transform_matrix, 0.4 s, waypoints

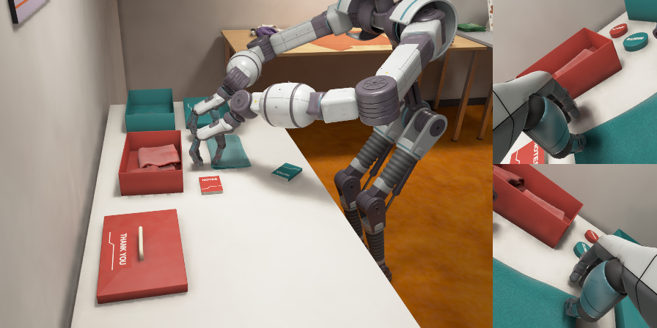R 793 -105 32, 7 -2 -100, 98 -19 8, 32, tips 21 32 153, 30 84 154, 6 84 154. L 838 120 32, 7 -1 -100, -98 19 -7, 32, tips 21 -32 153, 30 -84 155, 6 -84 155. Base. Camera 1205 1530 789, -30 -83 -47, -94 33 2
right matrix: 0.194 0.978 0.075 0.793 0.981 -0.192 -0.024 -0.105 -0.009 0.078 -0.997 0.032; gripper: 0.032; thumb: 0.021 0.032 0.153; index: 0.030 0.084 0.154; middle: 0.006 0.084 0.154
left matrix: -0.195 -0.978 0.073 0.838 -0.981 0.195 -0.013 0.120 -0.001 -0.074 -0.997 0.032; gripper: 0.032; thumb: 0.021 -0.032 0.153; index: 0.030 -0.084 0.155; middle: 0.006 -0.084 0.155
base: 0.000 0.000 0.000

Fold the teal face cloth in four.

right matrix: 0.159 0.985 0.070 0.798 0.987 -0.158 -0.020 -0.105 -0.008 0.073 -0.997 0.074; gripper: 0.031; thumb: 0.021 0.031 0.153; middle: 0.006 0.085 0.154
left matrix: -0.194 -0.979 0.068 0.844 -0.981 0.194 -0.013 0.122 -0.001 -0.069 -0.998 0.076; thumb: 0.021 -0.031 0.153
